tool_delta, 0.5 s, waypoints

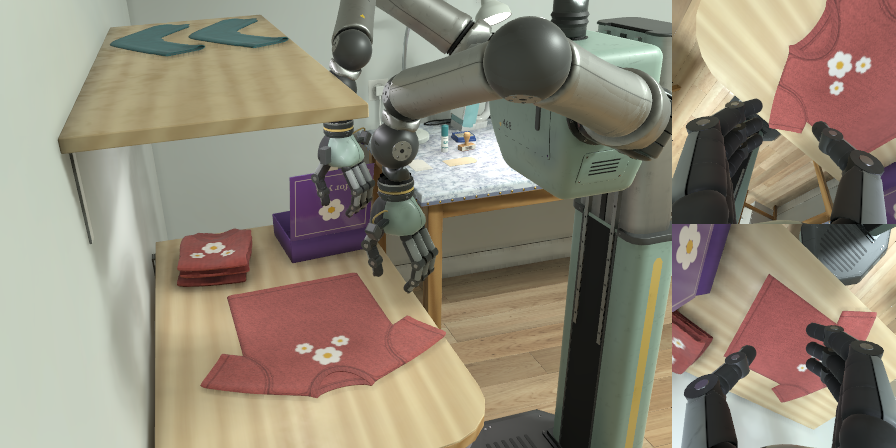R -16 531 1276, -1 100 1, 82 1 -58, 57, tips 0 -42 145, 23 33 147, 0 33 147, -23 33 147. L 78 568 1032, 1 100 -1, -82 1 58, 56, tips 0 42 145, 23 -32 147, 0 -32 147, -23 -32 147. Base. Camera 750, -2 41 91, 100 5 0

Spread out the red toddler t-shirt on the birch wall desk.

R488499548500500461489t500509500i500497500m500497500r500497500 L514509540500500461490t500490500i500502500m500502500r500502500 B500500500
